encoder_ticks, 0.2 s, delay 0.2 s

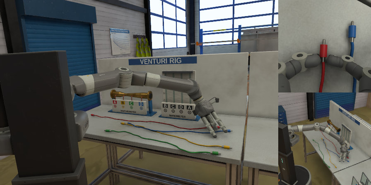R joints 39 86 -71 57 54 57 81, 315 -787 7, -12 -46 -88, -99 14 6, 11, tips 0 -20 157, 30 121 160, 0 15 160, -30 126 156. Torso joints 786. Base. Camera -824 -316 479, 98 -4 -20, -5 -100 -6
2495,3029,1241,2696,2667,2694,2972,11,0,-20,157,30,121,160,0,15,160,-30,126,156,786,0,0,2048

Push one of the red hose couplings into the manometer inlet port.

2496,3030,1242,2696,2668,2692,2973,0,0,-16,157,30,124,157,0,7,158,-30,125,157,786,0,0,2048
